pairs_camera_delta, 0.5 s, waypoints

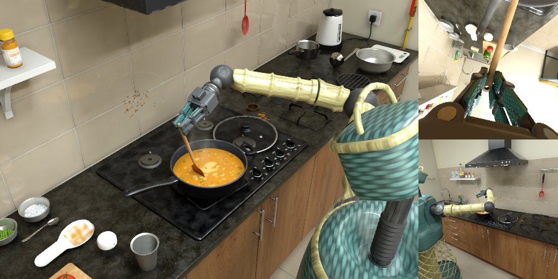R -89 -45 1388, -58 74 -34, 77 37 -52, 15. Base. Camera 1098, -1 -81 -58

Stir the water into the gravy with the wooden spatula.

position x=+42 y=+3 z=+1 rotation rx=-0.4 ry=+0.0 rz=+0.3 grip=-15 | base forward=+0 left=+0 turn_left=+0.0
